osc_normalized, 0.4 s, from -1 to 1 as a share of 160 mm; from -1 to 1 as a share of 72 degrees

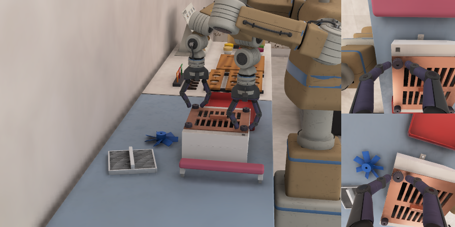R 438 -97 922, 0 0 -100, -98 -21 0, 32, tips 0 -24 146, 0 24 146. L 252 90 921, 0 0 -100, 100 4 0, 30, tips 0 24 146, 0 -23 147. Base. Camera 219 1773 1576, 16 -93 -35, -99 -17 0

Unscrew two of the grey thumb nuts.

[-0.001, -0.002, 0.001, 0.000, -0.001, -0.663, 0.50, 0.000, 0.000, 0.000, 0.000, 0.000, 0.000, 0.001, 0.000, 0.001, 0.001, -0.002, -0.662, 0.52, 0.000, 0.000, 0.000, 0.000, 0.000, 0.000, 0.000, 0.000, 0.000]
